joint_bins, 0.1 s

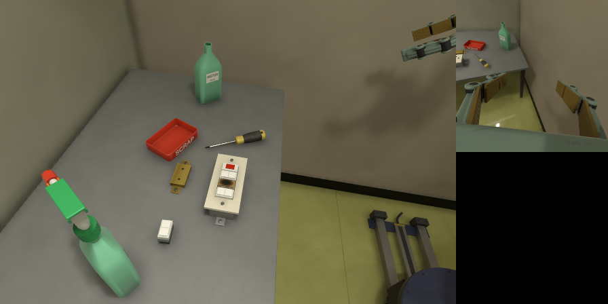R joints 61 37 145 147 53 -3, 485 -521 299, 69 -36 -63, -44 -90 3, 139. Torso joints 205. Base. Camera 903 312 631, 8 -67 -74, -98 -17 5

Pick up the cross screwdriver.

123 134 126 126 136 127 144 128 128 128 128
